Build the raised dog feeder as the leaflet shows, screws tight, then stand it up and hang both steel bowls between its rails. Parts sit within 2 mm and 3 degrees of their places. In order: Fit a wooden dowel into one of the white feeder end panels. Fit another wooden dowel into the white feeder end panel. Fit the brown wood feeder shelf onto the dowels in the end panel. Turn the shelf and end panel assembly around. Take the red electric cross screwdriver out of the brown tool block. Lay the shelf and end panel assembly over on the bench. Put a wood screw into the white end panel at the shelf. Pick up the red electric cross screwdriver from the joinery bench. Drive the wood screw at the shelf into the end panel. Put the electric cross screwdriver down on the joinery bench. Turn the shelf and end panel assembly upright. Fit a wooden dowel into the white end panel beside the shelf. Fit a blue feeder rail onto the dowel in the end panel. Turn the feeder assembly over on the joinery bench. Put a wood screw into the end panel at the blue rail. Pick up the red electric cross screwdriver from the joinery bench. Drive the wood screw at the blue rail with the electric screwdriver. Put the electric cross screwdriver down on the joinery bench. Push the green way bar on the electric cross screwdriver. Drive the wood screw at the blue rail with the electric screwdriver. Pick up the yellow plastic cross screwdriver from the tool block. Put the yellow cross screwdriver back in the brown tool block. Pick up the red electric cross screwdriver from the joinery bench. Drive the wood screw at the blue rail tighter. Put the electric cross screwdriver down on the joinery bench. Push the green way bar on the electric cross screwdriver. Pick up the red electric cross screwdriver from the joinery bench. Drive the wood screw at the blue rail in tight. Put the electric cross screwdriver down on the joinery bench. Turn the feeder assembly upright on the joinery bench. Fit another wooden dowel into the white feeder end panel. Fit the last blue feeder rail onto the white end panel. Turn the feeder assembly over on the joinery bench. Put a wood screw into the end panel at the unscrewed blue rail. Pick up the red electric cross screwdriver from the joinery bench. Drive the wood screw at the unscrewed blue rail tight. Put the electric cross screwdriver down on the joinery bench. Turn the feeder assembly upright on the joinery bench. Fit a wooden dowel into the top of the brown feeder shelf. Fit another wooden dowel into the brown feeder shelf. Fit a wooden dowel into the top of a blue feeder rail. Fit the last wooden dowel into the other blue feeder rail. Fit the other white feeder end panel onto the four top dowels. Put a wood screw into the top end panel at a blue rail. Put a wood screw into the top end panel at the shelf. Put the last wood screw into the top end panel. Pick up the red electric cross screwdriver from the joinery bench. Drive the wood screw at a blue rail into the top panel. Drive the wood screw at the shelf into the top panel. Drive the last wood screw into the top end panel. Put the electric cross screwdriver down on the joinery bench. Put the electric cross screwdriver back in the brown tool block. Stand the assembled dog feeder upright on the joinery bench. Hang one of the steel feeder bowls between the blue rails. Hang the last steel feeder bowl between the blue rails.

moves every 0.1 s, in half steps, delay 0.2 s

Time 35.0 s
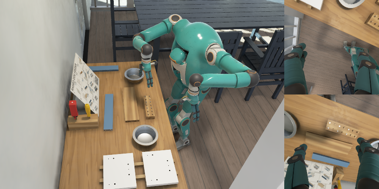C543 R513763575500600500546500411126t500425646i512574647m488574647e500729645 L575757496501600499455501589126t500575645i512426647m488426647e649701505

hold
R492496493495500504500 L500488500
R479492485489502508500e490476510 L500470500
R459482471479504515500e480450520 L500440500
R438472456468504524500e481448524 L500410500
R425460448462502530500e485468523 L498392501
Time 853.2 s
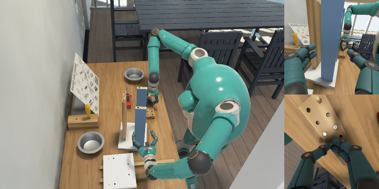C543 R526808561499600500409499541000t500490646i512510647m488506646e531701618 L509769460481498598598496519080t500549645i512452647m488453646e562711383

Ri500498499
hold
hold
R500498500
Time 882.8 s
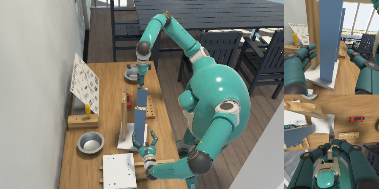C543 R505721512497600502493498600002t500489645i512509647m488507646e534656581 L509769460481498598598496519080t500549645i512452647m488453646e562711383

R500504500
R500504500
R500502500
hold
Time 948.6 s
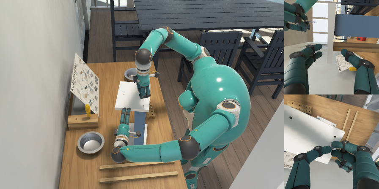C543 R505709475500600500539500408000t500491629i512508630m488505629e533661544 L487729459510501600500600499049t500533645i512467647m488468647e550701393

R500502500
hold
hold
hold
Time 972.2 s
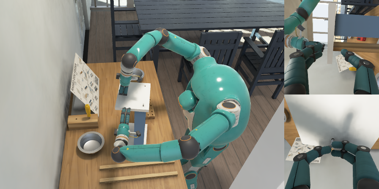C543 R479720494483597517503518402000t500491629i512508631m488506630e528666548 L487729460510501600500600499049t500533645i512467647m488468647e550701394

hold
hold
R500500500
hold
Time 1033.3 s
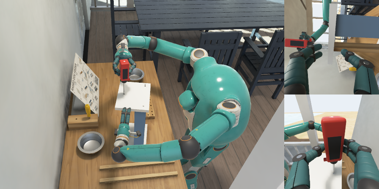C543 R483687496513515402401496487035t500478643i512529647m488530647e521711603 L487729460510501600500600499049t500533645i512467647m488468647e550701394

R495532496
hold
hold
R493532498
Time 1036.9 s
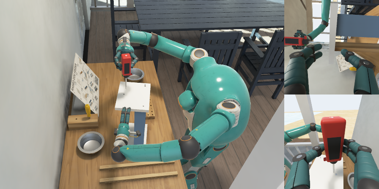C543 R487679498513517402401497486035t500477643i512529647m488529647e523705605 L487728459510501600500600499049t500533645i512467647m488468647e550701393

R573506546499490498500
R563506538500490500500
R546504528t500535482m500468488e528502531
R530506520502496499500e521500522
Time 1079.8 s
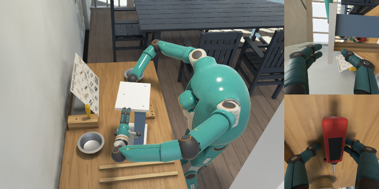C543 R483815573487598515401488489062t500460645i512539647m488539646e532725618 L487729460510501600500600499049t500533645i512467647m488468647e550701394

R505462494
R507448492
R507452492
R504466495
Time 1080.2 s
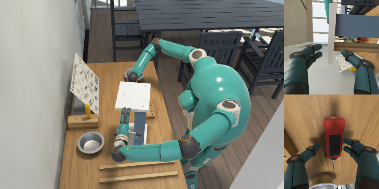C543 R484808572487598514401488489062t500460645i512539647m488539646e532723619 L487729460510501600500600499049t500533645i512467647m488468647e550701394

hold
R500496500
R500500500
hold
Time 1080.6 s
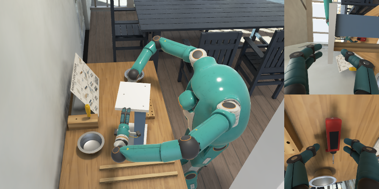C543 R485802571487598515401488489062t500460645i512539647m488539646e533719620 L487729460510501600500600499049t500533645i512467647m488468647e550701394

hold
hold
R500500500
R500498500
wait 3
R500502493509502498500
R498504484520502497500
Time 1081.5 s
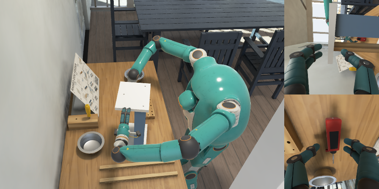C543 R485802571487598515401488489062t500460645i512539647m488539646e533719620 L487729460510501600500600499049t500533645i512467647m488468647e550701394

R493508470534504495500
R492510462544506492500
R494508462547506493500
R496506468541504495500
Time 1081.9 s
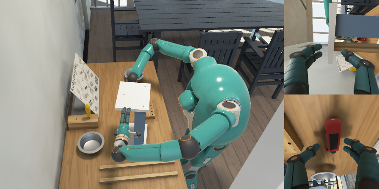C543 R484803568489595528401492490062t500460645i512539647m488539646e526721612 L487729460510501600500600499049t500533645i512467647m488468647e550701394

R496504478528502497500
R498504487516502498500
R498502494509500498500
hold
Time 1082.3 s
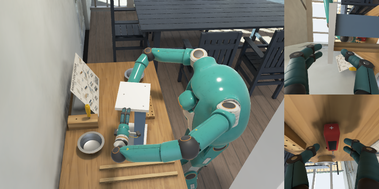C543 R483804562494584554400499492062t500460645i512539647m488539646e517726592 L487729459510501600500600499049t500533645i512467647m488468647e550701394

R500500500
hold
hold
hold
hold
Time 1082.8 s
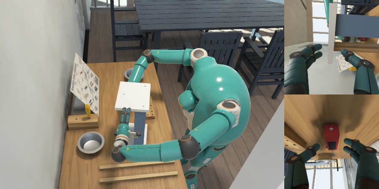C543 R483804561495582558400500492062t500460645i512539647m488539646e517726589 L487729460510501600500600499049t500533645i512467647m488468647e550701394

R499508506
R498516511
R498526521502500499500
R496532525
R498532524
R497526520
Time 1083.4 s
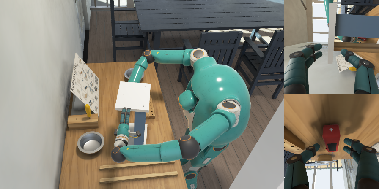C543 R483808563495581558400500492062t500460645i512539647m488539646e517728590 L487729460510501600500600499049t500533645i512467647m488468647e550701394

R499518513
R500510507
hold
hold
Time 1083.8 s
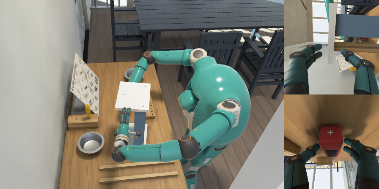C543 R482813568495581558400500492062t500460645i512539647m488539646e518731591 L487729460510501600500600499049t500533645i512467647m488468647e550701394

hold
R500500500t500505500i500495499m500495500
hold
Rt500505500i500495500m500495500
Rt500505500i500495500m500495500
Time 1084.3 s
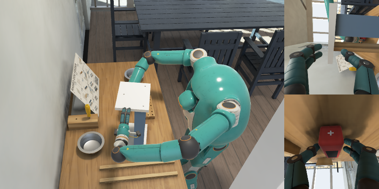C543 R482814568495581558400500492058t500462645i512537646m488537646e518731591 L487729460510501600500600499049t500533645i512467647m488468647e550701394

Rt500505500m500495500
Rt500505500i500495500m500495500
Rt500505500i500495500m500495500
Rt500505500m500496500
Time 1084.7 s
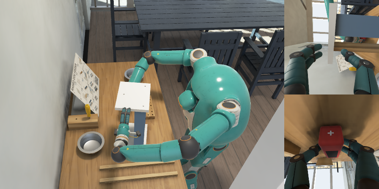C543 R482814568495581558400500492047t500468645i512532646m488532646e518731591 L487729460510501600500600499049t500533645i512467647m488468647e550701394

Rt500504500i500495500m500495500
Rt500501500i500499500m500499500
Rt500515495i500489497m500489497
Rt500529488i500478493m500478493
Rt500538480i500470488m500470488
Rt500536481
Rt500537481i500469488m500469488
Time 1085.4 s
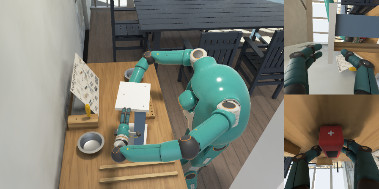C543 R482814568495581558400500492036t500474645i512527646m488527646e518731591 L487729460510501600500600499049t500533645i512467647m488468647e550701394

Rt500536482
hold
hold
R500480500
R499456498498502501500
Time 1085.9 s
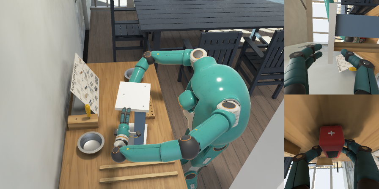C543 R482814568495581558400500492035t500475644i512527646m488527646e518731591 L487729460510501600500600499049t500533645i512467647m488468647e550701394

R492424496492506506500
R488402494485512511500
R477392492476522518500
R471398491468528524500
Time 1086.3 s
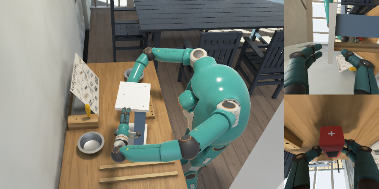C543 R481803567494584555400497494035t500475644i512527646m488527646e518726594 L487729460510501600500600499049t500533645i512467647m488468647e550701394

R467402489463532527500
R467404489461532528500
R466402488461532528500
R464402484461534528500
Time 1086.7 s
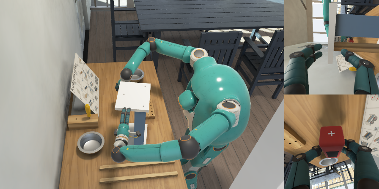C543 R475781565488593534404481518035t500475644i512527646m488527646e522713605 L487729460510501600500600499049t500533645i512467647m488468647e550701394

R458408474464534529500
R450410462462534530500
R443414453462532530500
R439418448463530527500
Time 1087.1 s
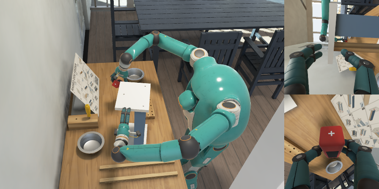C543 R466761560473596512417471548035t500475644i512527646m488527646e527706613 L487729460510501600500600499049t500533645i512467647m488468647e550701394

R437418445461532528500
R438418446462532530500
R439418443462532530500
R437422442464532529500
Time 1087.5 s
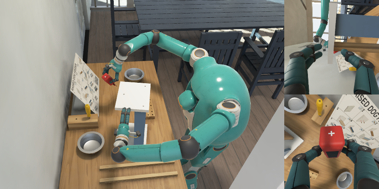C543 R452743548454589494439474575035t500475644i512527646m488527646e526703610 L487729460510501600500600499049t500533645i512467647m488468647e550701394

R428436439467528526500
R419454438472524523500
R410472435477520519500
R403486432480516517500
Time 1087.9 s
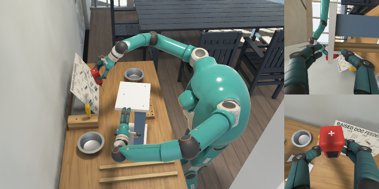C543 R435726533434573484464487592035t500475644i512527646m488527646e520702598 L487729460510501600500600499049t500533645i512467647m488468647e550701394

R400494432482514516500
R405504435483514515500
R423530450489512513500
R442560465493508510500
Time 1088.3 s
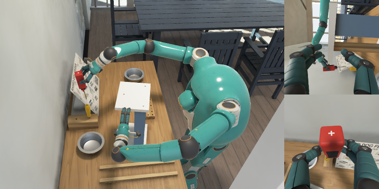C543 R416724520426565482474497597035t500475644i512527646m488527646e514703582 L487729460510501600500600499049t500533645i512467647m488468647e550701394

R464586484
R479598495
R488584501
R494562499
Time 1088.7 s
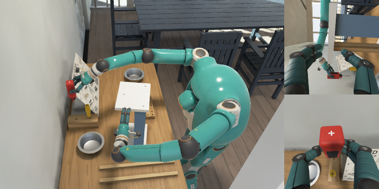C543 R405738514422560483480501598035t500475644i512527646m488527646e512710566 L487729460510501600500600499049t500533645i512467647m488468647e550701394

R497534500
R500520500
hold
hold
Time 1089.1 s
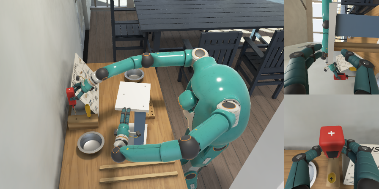C543 R403750514422560483479501598035t500475644i512527646m488527646e512717563 L487729460510501600500600499049t500533645i512467647m488468647e550701394

R500500500
hold
hold
hold
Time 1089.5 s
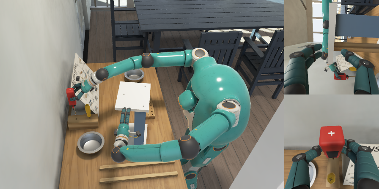C543 R403751514422560483479501598035t500475644i512527646m488527646e513717563 L487729460510501600500600499049t500533645i512467647m488468647e550701394

hold
R500502500
R498508501
R498516501
R497522502
R497524502
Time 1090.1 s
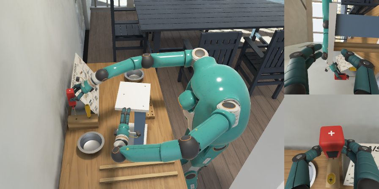C543 R403753514422560483479501598035t500475644i512527646m488527646e513718563 L487729460510501600500600499049t500533645i512467647m488468647e550701394

R497522500
R498516501
R498514501
R500512500
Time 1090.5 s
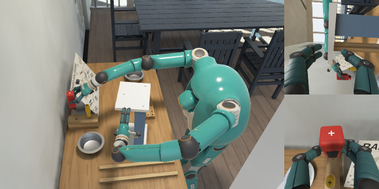C543 R402757514422560483479501598035t500475644i512527646m488527646e513720561 L487729460510501600500600499049t500533645i512467647m488468647e550701394

R502512499
R503512500
R500512500
R500512500
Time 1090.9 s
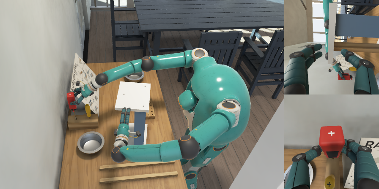C543 R402760514422560483479501598035t500475644i512527646m488527646e513722561 L487729460510501600500600499049t500533645i512467647m488468647e550701394

R502512499
R500508500
R500504500
hold
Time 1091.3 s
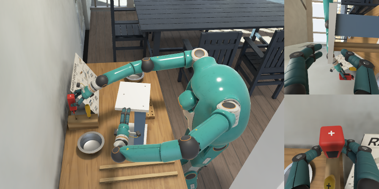C543 R402763514422560483479501598035t500475644i512527646m488527646e513723560 L487729460510501600500600499049t500533645i512467647m488468647e550701394

R501500502
hold
hold
R500502500
R500508500t500535483m500468487
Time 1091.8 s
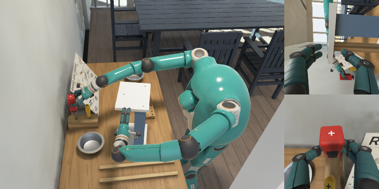C543 R402764514422560483479501598035t500475644i512527646m488527646e513724560 L487729460510501600500600499049t500533645i512467647m488468647e550701394

R502516499
R502522499
R502528499
R500528500
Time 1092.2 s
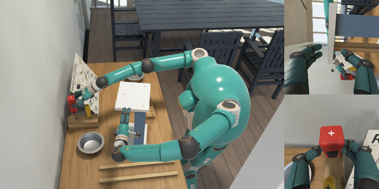C543 R402767514422560483479501598035t500475644i512527646m488527646e514725559 L487729460510501600500600499049t500533645i512467647m488468647e550701394

R500524500
R500520500
R500516500
R502512499
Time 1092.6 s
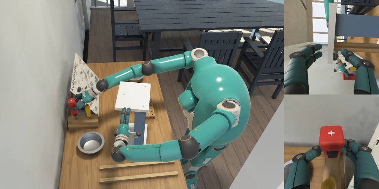C543 R402773514422560483479501598035t500475644i512527646m488527646e514727557 L487729460510501600500600499049t500533645i512467647m488468647e550701394

R500506500
R500504500
hold
hold
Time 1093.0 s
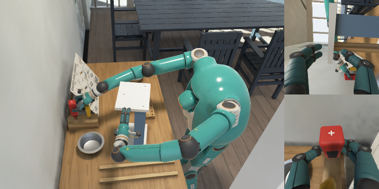C543 R402775514422560483480501598035t500475644i512527646m488527646e515729555 L487729460510501600500600499049t500533645i512467647m488468647e550701394

Rt500527489i500476492m500475492
Rt500510497i500491498m500491498
Rt500499500i500501500m500501500
Rt500498500i500502500m500502500
Rt500498500i500503500m500503500
Rt500497500i500504500m500504500
Rt500492500i500507500m500507500
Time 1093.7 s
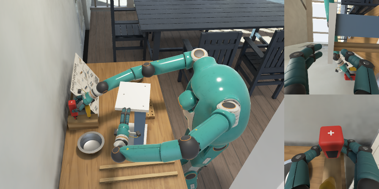C543 R402775514422560483479501598040t500472645i512529646m488529646e515729555 L487729460510501600500600499049t500533645i512467647m488468647e550701394

Ri500505500m500505500
hold
Rt500498500
Rt500499501m500502501
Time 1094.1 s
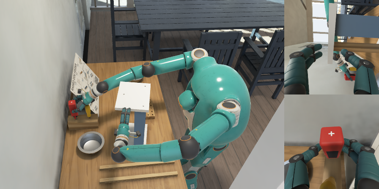C543 R402775514422560483479501598052t500465645i512535646m488534646e515729555 L487729460510501600500600499049t500533645i512467647m488468647e550701394

Rt500499501
hold
R507494502
R515488504m500501500
R530476508
R547464510m500500499
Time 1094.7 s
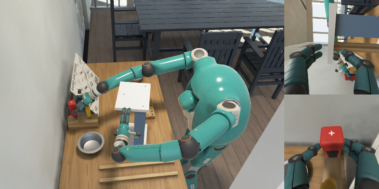C543 R402775514422560483480500598055t500463645i512535646m488536647e515729557 L487729459510501600500600499049t500533645i512467647m488468647e550701394

R554458513
R557458513
R546464508
R531474505
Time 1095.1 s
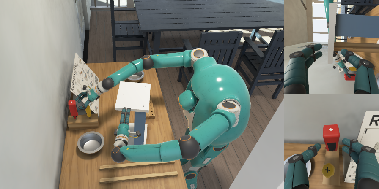C543 R411768516421560483480500598055t500463646i512535646m488536646e514727575 L487729460510501600500600499049t500533645i512467647m488468647e550701394

R516488501
hold
R500500500
hold
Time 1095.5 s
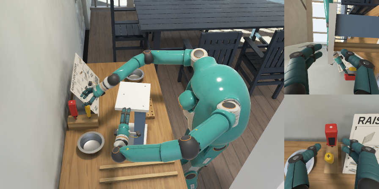C543 R419763518422560483479501598055t500463646i512535646m488536646e515724583 L487729460510501600500600499049t500533645i512467647m488468647e550701394

R501498502499500498500t500497500i500504500m500503500 Lt500503500i500497500m500497500
R505494514494502495500t500488500i500512500m500512500 L502502499500500503500t500512500i500489500m500488500
R512488533488502491500t500488500i500512500 L502506496500500507500t500515500i500485500m500485500
R523480565479504481500 L504512492502500513500
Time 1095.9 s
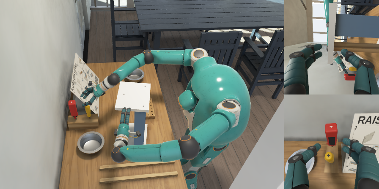C543 R419762518422560483480502598058t500462646i512537646m488537646e515724583 L487729460510501600500600499052t500535645i512466647m488466647e550701394

R532472591469508471500i500504500 L506516488501500519500
R540466602464508467500 L509518486501500522500t500503500
R544466604460508465500 L511522485502500523500
R551472589460508462500 L511528485504500529500m500499500
